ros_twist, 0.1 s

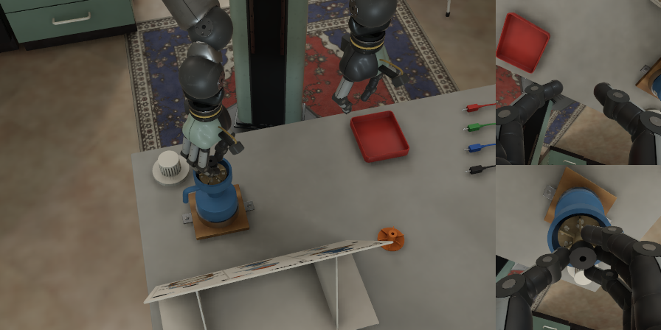R 611 -36 201, 1 -1 -100, 79 -61 1, 21, tips 0 -16 145, 23 12 145, 0 23 148, -23 12 145. L 492 239 275, 0 0 -100, 71 -70 0, 30, tips 0 25 145, 23 -102 129, 0 -23 147, -23 -102 129. Base. Camera 1291 156 1135, -58 -10 -81, -13 99 -3

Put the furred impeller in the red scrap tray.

right_twist: {linear: {x: -0.020, y: -0.038, z: 0.046}, angular: {x: 0.00, y: 0.00, z: -0.30}}
right_gripper: {position: 0.006}
right_thumb: {thumb_x: 0.000, thumb_y: 0.000, thumb_z: 0.000}
right_index: {index_x: 0.000, index_y: 0.000, index_z: 0.000}
right_middle: {middle_x: 0.000, middle_y: 0.000, middle_z: 0.000}
right_ring: {ring_x: 0.000, ring_y: 0.009, ring_z: -0.001}
left_twist: {linear: {x: 0.085, y: -0.188, z: -0.041}, angular: {x: 0.00, y: 0.01, z: 0.07}}
left_gripper: {position: 0.031}
left_thumb: {thumb_x: 0.000, thumb_y: 0.000, thumb_z: 0.000}
left_index: {index_x: 0.000, index_y: 0.000, index_z: 0.000}
left_middle: {middle_x: 0.000, middle_y: 0.000, middle_z: 0.000}
left_ring: {ring_x: 0.000, ring_y: 0.000, ring_z: 0.000}
cmd_vel: {linear: {x: 0.000, y: 0.000}, angular: {z: 0.00}}
